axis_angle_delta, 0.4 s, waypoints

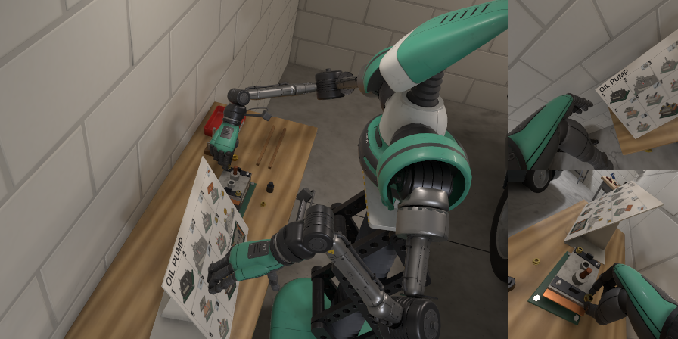R 473 -145 86, -1 -1 -100, 24 97 -1, 4, tips 15 32 124, 16 59 124, 6 44 67, -10 40 60, -21 40 54. L 374 466 342, 0 0 -100, -100 0 0, 96, tips 15 12 123, 21 -106 124, 4 -106 125, -13 -107 122, -28 -104 102. Base. Camera 390 1023 1132, 0 -74 -67, -99 -9 11

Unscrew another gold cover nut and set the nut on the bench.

right position: -0.1 -0.3 0.0; rotation: 0.00 -0.01 -1.00 45.5; gripper: 0.2; thumb: 0.1 0.4 -0.1; index: -0.1 -0.1 0.0; middle: 0.0 0.0 0.7; ring: 0.0 0.0 0.6; little: 0.0 -0.1 0.5
left position: -0.1 0.0 0.0
base: 0.0 0.0 0.0
